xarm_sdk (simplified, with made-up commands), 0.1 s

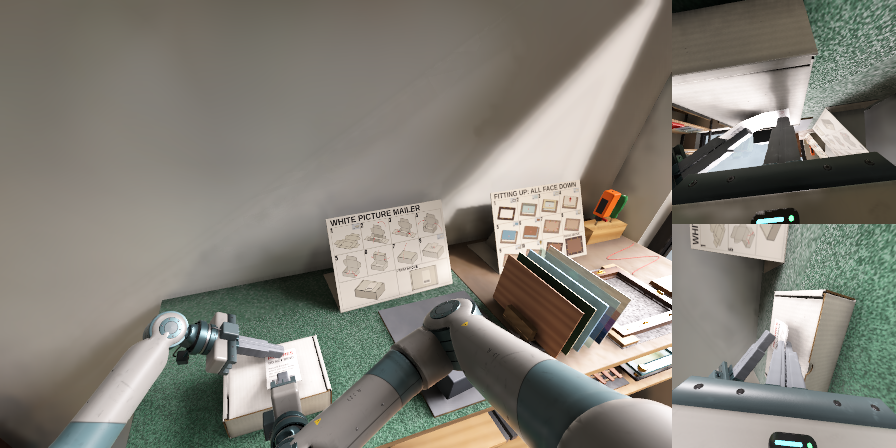R 555 -27 98, 87 -1 -50, -50 0 -87, 0. L 631 -25 96, 0 -82 -58, 100 0 0, 0. Base. Camera 141 -26 762, 81 -24 -53, -29 -96 0
right.set_servo_cartesian([555.4, -27.3, 97.7, -120.0, -0.4, -90.4])
right.set_gripper_position(2)
left.set_servo_cartesian([631.2, -24.7, 96.1, -179.8, 54.8, 90.0])
left.set_gripper_position(0)
base.move(0.0, 0.0, 0.0)

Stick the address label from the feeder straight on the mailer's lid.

right.set_servo_cartesian([555.5, -27.2, 97.6, -120.1, -0.4, -90.2])
right.set_gripper_position(20)
left.set_servo_cartesian([631.1, -24.9, 88.0, -179.8, 54.7, 90.1])
